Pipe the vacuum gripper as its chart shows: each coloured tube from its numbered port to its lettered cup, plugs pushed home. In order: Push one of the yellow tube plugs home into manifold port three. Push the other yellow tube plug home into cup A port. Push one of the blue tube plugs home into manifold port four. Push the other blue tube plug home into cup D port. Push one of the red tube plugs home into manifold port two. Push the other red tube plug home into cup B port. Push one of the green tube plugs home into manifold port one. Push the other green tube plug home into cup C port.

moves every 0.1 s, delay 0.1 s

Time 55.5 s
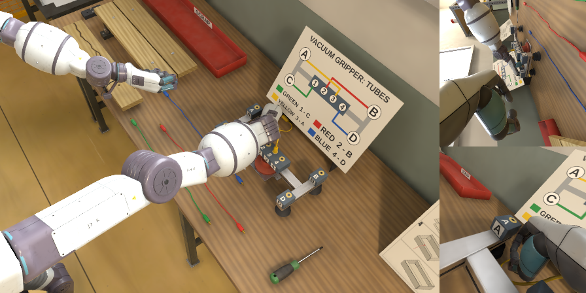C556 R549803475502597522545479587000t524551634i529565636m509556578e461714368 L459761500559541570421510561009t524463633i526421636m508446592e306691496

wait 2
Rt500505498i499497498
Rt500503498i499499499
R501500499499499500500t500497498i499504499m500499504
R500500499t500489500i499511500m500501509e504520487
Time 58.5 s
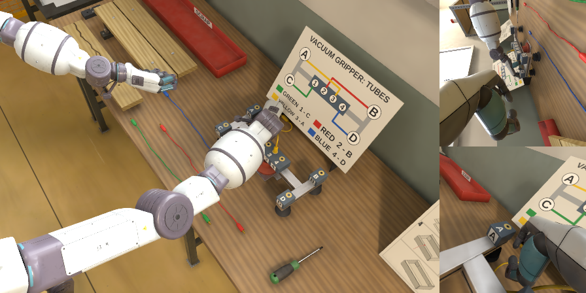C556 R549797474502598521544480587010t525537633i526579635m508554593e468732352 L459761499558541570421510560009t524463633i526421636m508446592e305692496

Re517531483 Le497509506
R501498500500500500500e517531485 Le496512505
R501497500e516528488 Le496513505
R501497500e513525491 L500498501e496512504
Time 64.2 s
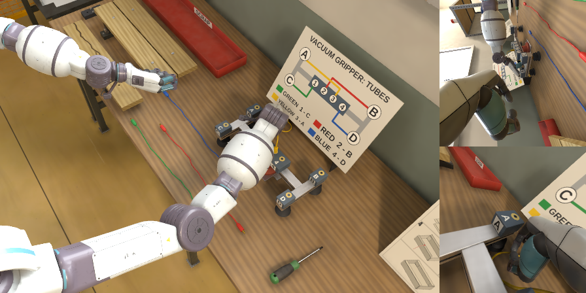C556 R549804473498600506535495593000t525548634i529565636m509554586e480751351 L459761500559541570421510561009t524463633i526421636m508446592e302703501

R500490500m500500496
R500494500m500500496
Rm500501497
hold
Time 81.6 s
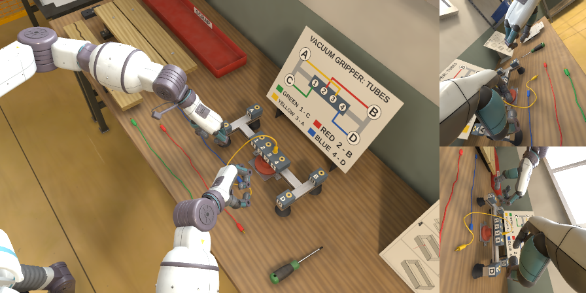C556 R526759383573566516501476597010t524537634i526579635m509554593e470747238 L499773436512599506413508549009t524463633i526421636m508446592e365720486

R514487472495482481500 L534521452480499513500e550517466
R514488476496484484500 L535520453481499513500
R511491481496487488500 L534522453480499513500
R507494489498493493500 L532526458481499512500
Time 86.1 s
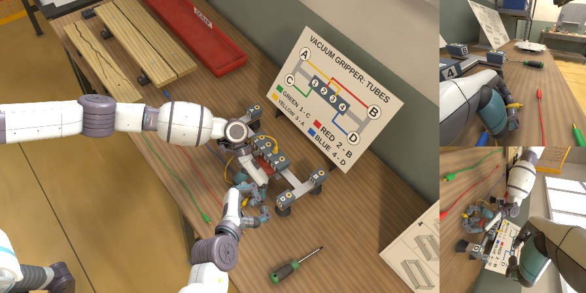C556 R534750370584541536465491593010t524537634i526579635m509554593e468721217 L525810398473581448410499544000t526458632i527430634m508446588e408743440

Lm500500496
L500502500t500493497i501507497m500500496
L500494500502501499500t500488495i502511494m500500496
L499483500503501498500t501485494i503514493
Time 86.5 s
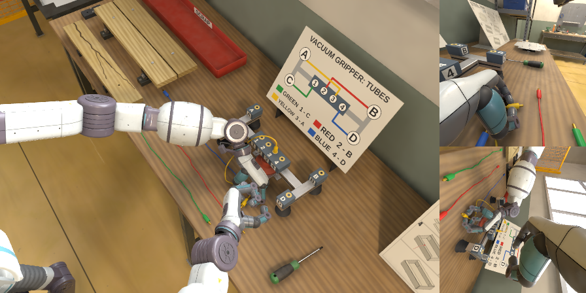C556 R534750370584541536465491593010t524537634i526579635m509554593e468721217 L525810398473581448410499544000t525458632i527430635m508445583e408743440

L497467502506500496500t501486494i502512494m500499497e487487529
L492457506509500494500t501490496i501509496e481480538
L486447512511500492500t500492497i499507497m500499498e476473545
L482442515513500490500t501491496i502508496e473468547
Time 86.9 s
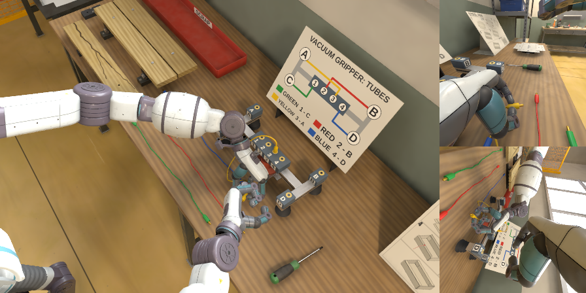C556 R534750370584541536465491593010t524537634i526579635m509554593e468721217 L524798400478587457411499545000t525457633i527430635m509445579e403738451

L479442517515500490500t501489495i502510495e472465545
L479443518515500490500t502487494i502511494e475463539
L481443521515500490500t502486493i502513493e477461533
L484445526515501490500t502484492i502514492e478462528
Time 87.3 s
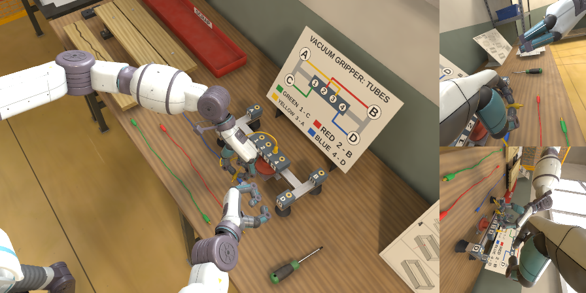C556 R534750370584541536464491593010t524537634i526579635m509554593e468721217 L516774408492597477411504545000t525457633i528430635m509444578e392723470

L486449532516501490500
L489453538516500490500t502483491i499515491
L493457543516500490500
L496461546516500490500
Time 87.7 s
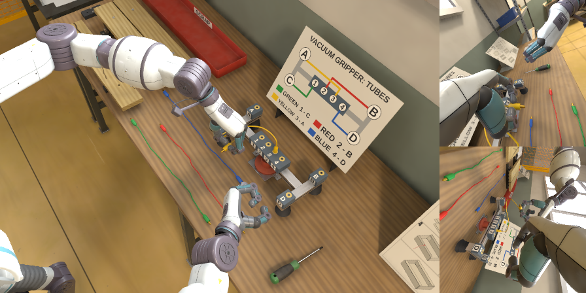C556 R534750370584541536465491593010t524537634i526579635m509554593e468721217 L511751422509600500412507546000t523457634i534432635m509444578e382708481

L503467549517500490500e483477513
L512474550518500489500t504485493i503513493e489481509
L525486547518500489500t504486493e499490502
L537499543518500488500t504485493e509499495
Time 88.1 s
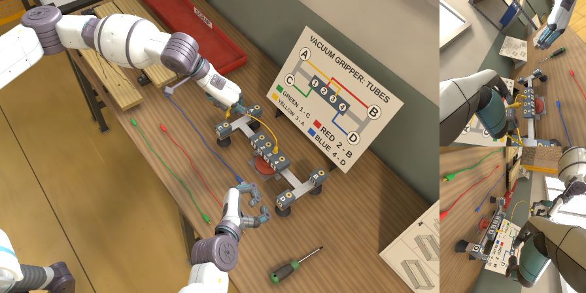C556 R534750370584541536465491593010t524537634i526579635m509554593e468721217 L513736444524594525413510548000t524457633i527431635m509444578e375699487

L546508538517500488500t503484492i501515491e518506490
L548516536517500489500t503484492e522511487
L543525535517500489500e519519487
L534530535517500488500e512525489
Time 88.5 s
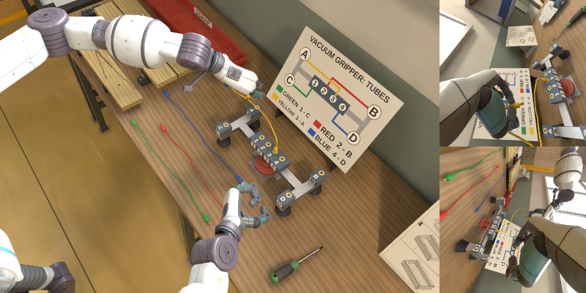C556 R534751370584541536465491593010t524537634i526579635m509554593e468721217 L531738462538580546415511551000t525457633i529430636m509444578e381700483

L518539532515500489500
L505543529513500491500
L497546526511500492500
L495546522509500493500
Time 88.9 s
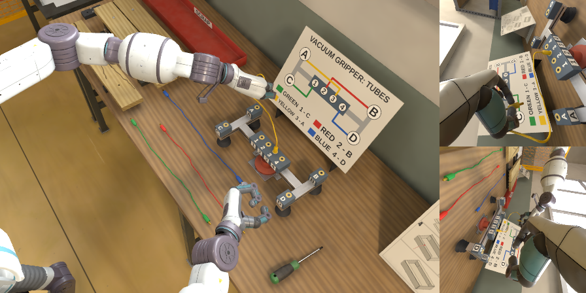C556 R534750370584541536465491593010t524537634i526579635m509554593e468721217 L541752477548562562416511553000t525457633i529430636m509444578e383712480

L496541513506500495500
L499532505
L500523500
L499518499t504485493i501514492
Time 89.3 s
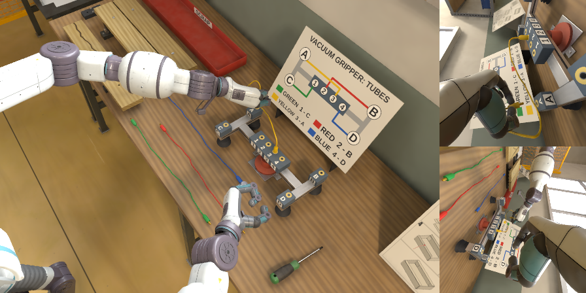C556 R534750370584541536465491593010t524537634i526579635m509554593e468721217 L539767484552554567417512554000t525457633i529430636m509444578e379726477

L499511500t504490495i501510494
Lt503493497i501507497
hold
Li501507496
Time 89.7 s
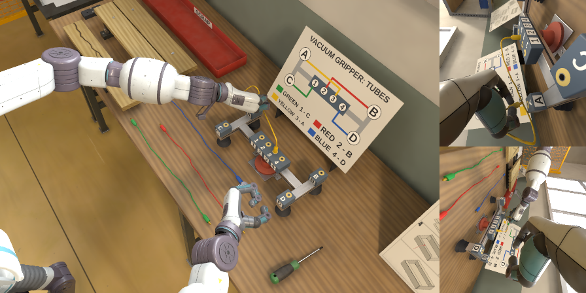C556 R534750370584541536465491593010t524537634i526579635m509554593e468721217 L539772484552553567417512554000t526457633i528430636m509444578e379730476

hold
hold
L500500499
hold
hold
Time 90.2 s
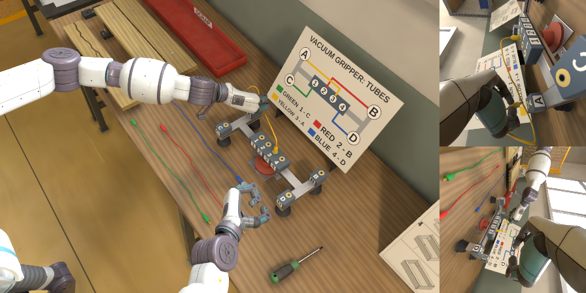C556 R534750370584541536465491593010t524537634i526579635m509554593e468721217 L539772483552553567417512554000t526457633i527430636m509444578e379730476

hold
L500493500
L500484499
L499473498e500481507
L498468494498499501500
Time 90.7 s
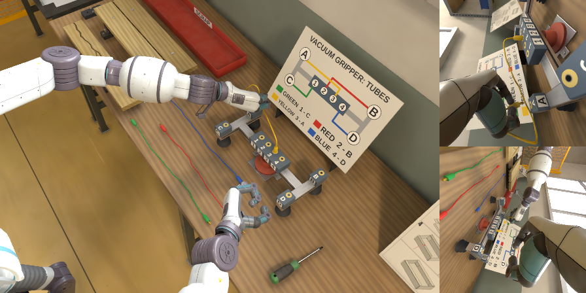C556 R534750370584541536465491593010t524537634i526579635m509554593e468721217 L539769483552553567417512554000t526457633i527430636m509444578e379728477

L496462481492497501500t502492497i502508496
L493462467485495502500i501508496
L487464460482493502500i501508495
L480468460481492502500t501490496i501510494e496495505
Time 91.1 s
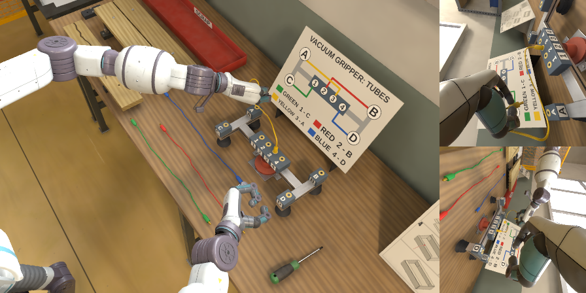C556 R534750370584541536465491593010t524537634i526579635m509554593e468721217 L537755475549561563415517549000t526457633i528430636m509444578e379721479

L470479461480491502500t502489495i503511494e489501506
L463484464479491502500t502487494i503513493e484505507
L460487466479491502500t503486493i503514492e481508506
L460491465478491503500t502484492i501516490e482510505
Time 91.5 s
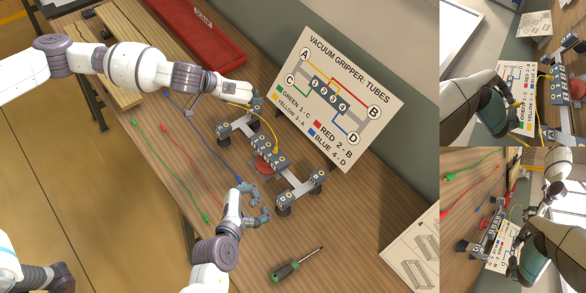C556 R534750370584541536465491593010t524537634i526579635m509554593e468721217 L525745458540578548409527532000t526457633i529430636m509444578e374721482

L463497462477491503500e486514502
L469503459477491503500e490519497
L478513456477490503500t503484492e497525491
L487520455476490503500e503528486
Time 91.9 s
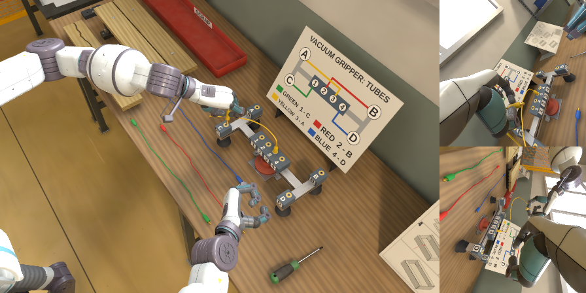C556 R534750370584541536465491593010t524537634i526579635m509554593e468721217 L509744440533591524406531510000t526457634i532431636m509444578e368727483

L496530455477491503500
L503532457479491503500
L506534460479491502500t503487494i498513492
L507537462479491502500i498514491
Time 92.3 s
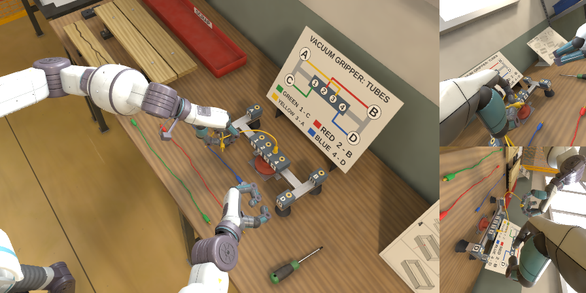C556 R534750370584541536465491593010t524537634i526579635m509554593e468721217 L506755420528596497405527487000t526457634i532431636m509444578e370741475

L509540468480492502500t504485493i500515491e502535474
L512540474481492501500t504484492e500532475
L513541481482492501500
L514542486483493501500
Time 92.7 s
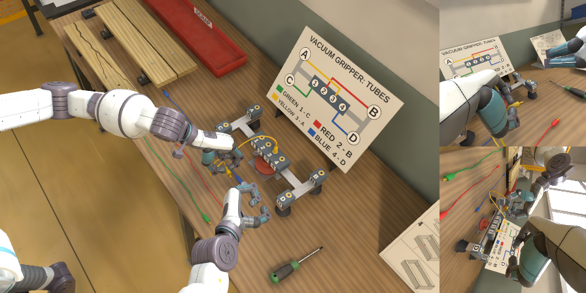C556 R534750370584541536465491593010t524537634i526579635m509554593e468721217 L510771405527592471407517468000t526457633i527431636m509444578e372756464

L516541489484493501500
L516541491484493501500
L516543493484493501500e498522476
L514541494485493500500e498519478
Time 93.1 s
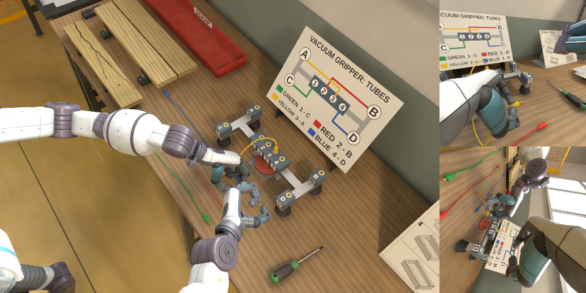C556 R534750370584541536465491593010t524537634i526579635m509554593e468721217 L517788399528583452410505456000t526457633i527431636m509444578e371768453

L509532496491495500500
L504522498
L501516500
L500515500500500499500t502488494i502512493
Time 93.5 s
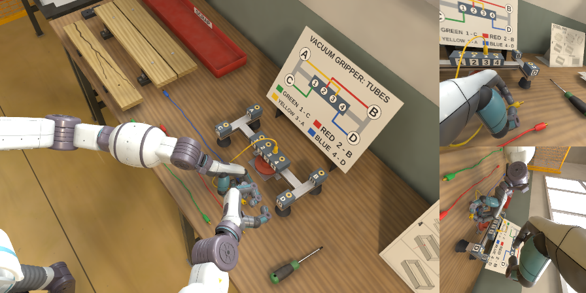C556 R534750370584541536465491593010t524537634i526579635m509554593e468721217 L521802396531576442413497450000t526457633i527431636m509444578e371773446

L500513500t502492496i501508495m500499499
L500510500t501495498i501505497
L500505500t500498499i500502499m500501500
Lt500501500i500501500m500501501
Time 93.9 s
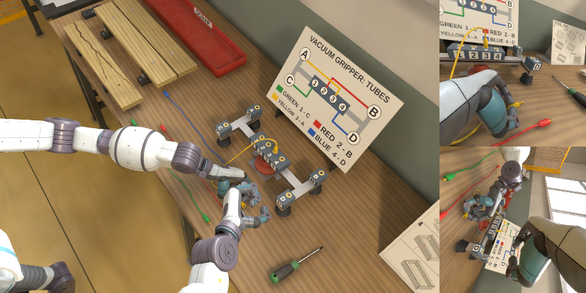C556 R534750370584541536465491593010t524537634i526579635m509554593e468721217 L521808396531575442413498450000t526457633i527430636m509443578e370775444

Li500499500
hold
Lt500501500i500499500
Lt501503500i500497500
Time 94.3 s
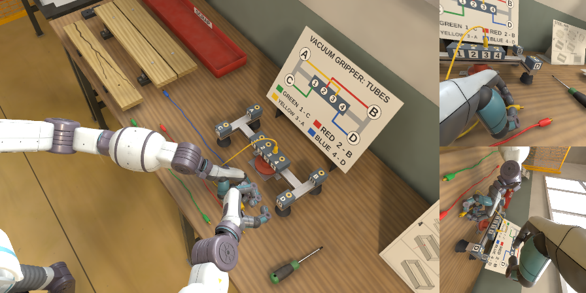C556 R534750370584541536465491593010t524537634i526579635m509554593e468721217 L521808396532575442413498450001t526458633i527429636m509444578e370775444

Lt500508501i499491499m500501504
Lt499506500m500502508
Lt498503500m500502509
L500500501t498499499i500499500m500500509
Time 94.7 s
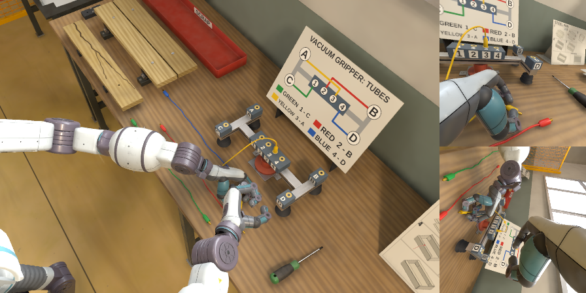C556 R534750370584541536465491593010t524537634i526579635m509554593e468721217 L521808396532575442413498450010t526464634i526422635m509446582e370775444

L498497504m500499506
L497494508m500499504
L496492509m500500502
L496493509
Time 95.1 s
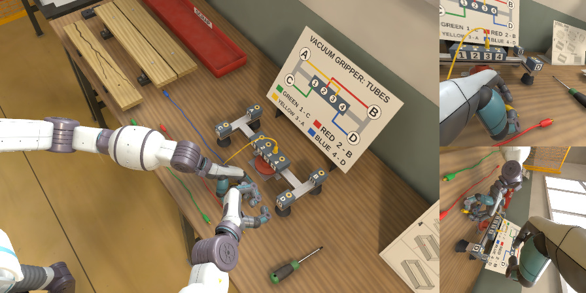C556 R534750370584541536465491593010t524537634i526579635m509554593e468721217 L520807398532575442413498450010t524463633i526421635m509446591e369775445

L497496506m500500501
hold
hold
L501499500500506500500
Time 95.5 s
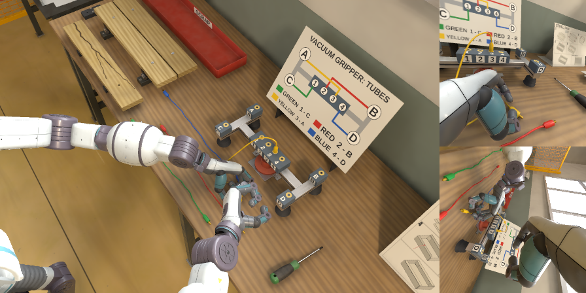C556 R534750370584541536465491593010t524537634i526579635m509554593e468721217 L519805401532575442413498450009t524463633i526421635m509446593e368774447

L503498501500513500500
L504496502501520500500
L505497503501524501500
L505497504501526501500
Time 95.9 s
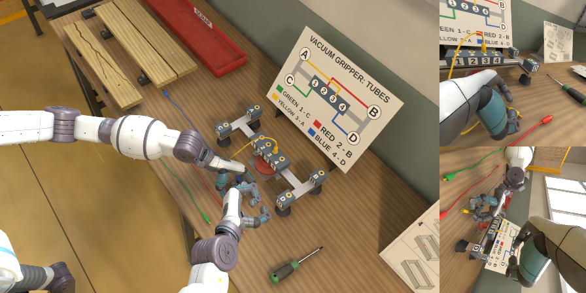C556 R534750370584541536465491593010t524537634i526579635m509554593e468721217 L520804400521576439406498465009t524463633i526421635m509446593e372767452

L506499503501527500500
L506501502501527500500
L506501501500526500500
L504501501500522500500
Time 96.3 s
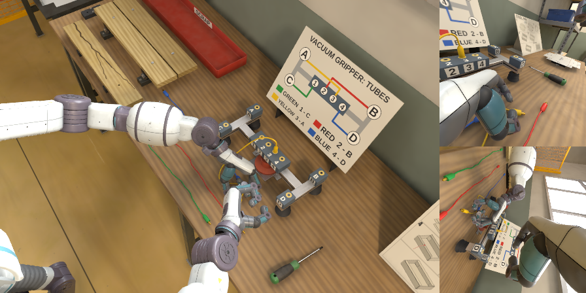C556 R534750370584541536465491593010t524537634i526579635m509554593e468721217 L521804401497577437400498503009t524463633i526421635m509446593e385757453

L503502500500516500500
L502501500500509500500
hold
hold
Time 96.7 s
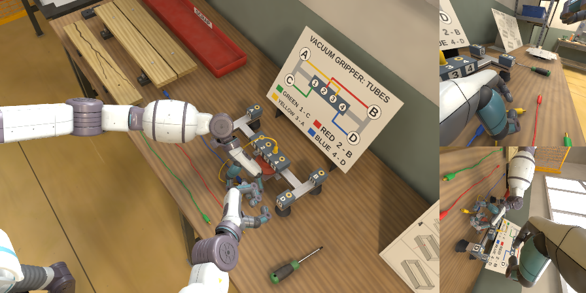C556 R534750370584541536465491593010t524537634i526579635m509554593e468721217 L522805402481577439404498527009t524463633i526421635m509446593e395753446

hold
hold
hold
L499501499
L497502496
